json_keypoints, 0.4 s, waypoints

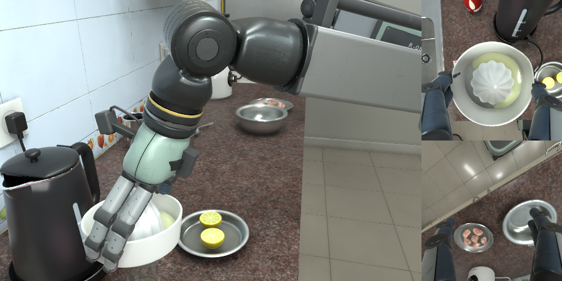R 506 -401 1075, 4 -2 -100, 45 89 0, 126, tips 0 -75 146, 12 74 147, -12 74 147. L 696 538 1110, 36 3 -93, -11 -99 -8, 115, tips 0 70 146, 12 -61 147, -12 -61 147. Camera 507 864 1382, 24 -89 -40, -97 -25 -2
{"right": {"points": [501.1, -398.4, 1195.1, 472.6, -466.3, 1075.5, 539.1, -336.1, 1075.1], "thumb": [0.0, -74.9, 145.6], "index": [11.5, 73.6, 146.7], "middle": [-11.5, 73.6, 146.7]}, "left": {"points": [652.6, 534.0, 1221.9, 688.6, 471.3, 1104.9, 703.5, 604.6, 1115.4], "thumb": [0.0, 70.4, 145.6], "index": [11.5, -61.5, 147.1], "middle": [-11.5, -61.1, 147.2]}}

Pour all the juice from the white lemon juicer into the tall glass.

{"right": {"points": [501.0, -399.0, 1195.0, 472.5, -466.7, 1075.3, 538.9, -336.6, 1075.0]}, "left": {"points": [657.6, 525.0, 1227.6, 691.1, 476.2, 1107.1, 705.4, 594.7, 1123.3], "thumb": [0.0, 50.7, 150.6], "index": [11.5, -40.4, 149.1], "middle": [-11.5, -39.4, 149.0]}}
